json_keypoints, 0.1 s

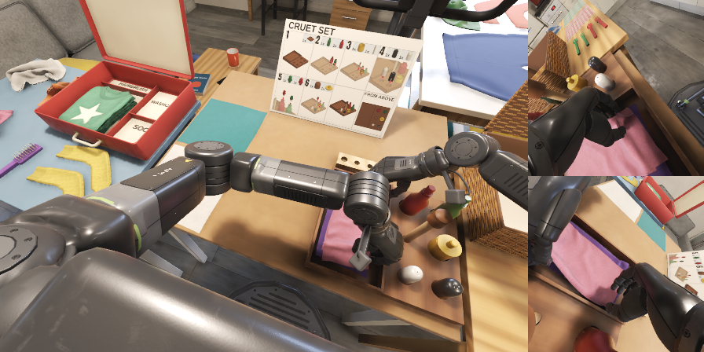R 475 -165 53, 0 -8 -100, 2 100 -8, 25, tips 15 27 125, 21 67 126, 4 67 125, -13 66 121, -28 68 109. L 297 -145 45, 0 16 -99, 3 99 16, 24, tips 15 -27 124, 21 -66 126, 4 -67 125, -13 -66 122, -28 -69 110. Base. Head 20 54. Camera 81 23 608, 51 20 -84, 34 -94 -2
{"right": {"points": [475.3, -155.5, 172.8, 474.7, -187.9, 55.1, 475.8, -142.7, 51.4], "thumb": [15.4, 27.0, 124.7], "index": [21.1, 67.5, 125.6], "middle": [3.9, 67.3, 125.4], "ring": [-12.7, 66.3, 121.5], "little": [-27.6, 68.0, 109.1]}, "left": {"points": [296.8, -164.6, 163.8, 297.9, -123.6, 48.9, 296.6, -167.3, 41.8], "thumb": [15.2, -27.1, 124.2], "index": [21.1, -66.4, 125.6], "middle": [4.1, -66.5, 125.1], "ring": [-12.5, -66.5, 121.6], "little": [-27.6, -68.9, 109.5]}, "base": [0.0, 0.0, 0.000], "head": [0.351, 0.948]}

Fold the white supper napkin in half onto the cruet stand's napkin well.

{"right": {"points": [475.5, -154.5, 178.5, 474.9, -186.3, 60.8, 476.0, -142.3, 57.1], "thumb": [15.3, 27.2, 124.8], "index": [21.2, 67.1, 125.7], "middle": [4.3, 66.2, 125.1], "ring": [-12.6, 66.5, 121.4], "little": [-27.7, 68.5, 109.1]}, "left": {"points": [297.0, -163.6, 168.7, 298.1, -122.6, 53.8, 296.8, -166.4, 46.7], "thumb": [15.0, -26.3, 124.6], "index": [21.1, -66.2, 125.6], "middle": [4.1, -65.9, 125.9], "ring": [-12.6, -66.8, 121.6], "little": [-27.6, -69.2, 109.5]}, "base": [0.0, 0.1, 0.000], "head": [0.348, 0.948]}
